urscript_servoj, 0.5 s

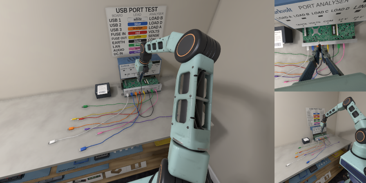R joints 31 46 37 77 -27 48 -2, 693 -75 1037, 30 6 -95, 17 -99 -1, 9. Torso joints 412. Base. Camera 1 115 1555, 72 -18 -67, -24 -97 0
servoj([0.5452, 0.8013, 0.6433, 1.3461, -0.4654, 0.8411, -0.0360])
rq_move(239)
set_torso([0.412])
set_base([0.000, 0.000, 0.0000])

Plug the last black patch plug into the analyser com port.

servoj([0.4278, 0.9889, 0.5423, 0.9912, -0.4787, 0.9450, 0.0456])
rq_move(255)
set_base([0.000, 0.000, 0.0001])
